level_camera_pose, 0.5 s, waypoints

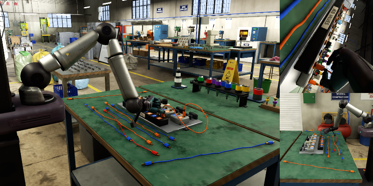R 127 425 1153, 91 34 24, -26 0 97, 9, tips 17 30 107, 18 65 108, 6 44 74, -10 40 66, -21 40 59. Base. Camera 510, 0 27 96, 100 0 0
R532606538591534524474500597009t500500500i500500500m500500500r500500500l500500500 B500500500

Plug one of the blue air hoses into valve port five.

R516595533586540531466500594009r500500499l500499501
